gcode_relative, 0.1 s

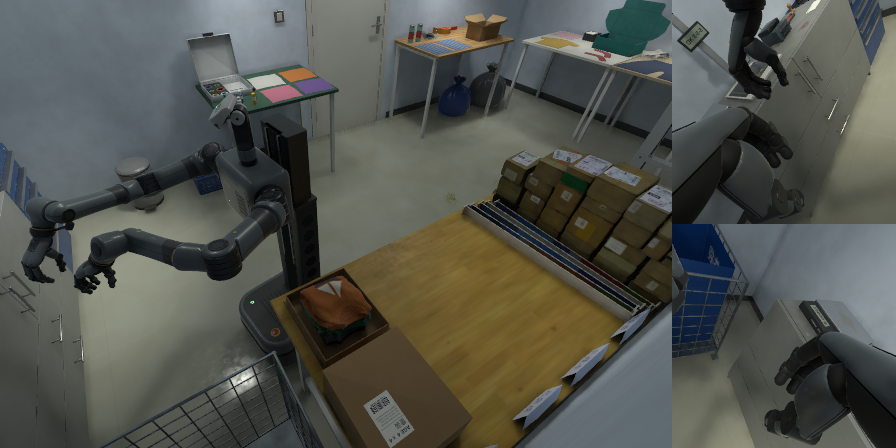R 745 -137 207, -4 2 -100, 88 47 -3, 29, tips 17 24 124, 26 70 125, 6 70 125, -15 69 121. L 632 11 206, 5 1 -100, -75 66 -3, 36, tips 17 -21 123, 26 -73 125, 6 -73 125, -15 -73 121. Base. Camera 487 1025 1103, -47 -57 -68, -77 64 0

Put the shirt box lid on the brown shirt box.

T1 G91 G1 X0.4 Y0.4 Z-0.1 A0.0 B0.0 C0.0 S29.2
T2 G91 G1 X0.0 Y0.0 Z0.0 A0.0 B0.0 C0.0 S35.7
M100 (base) 0.0 0.0 2.8
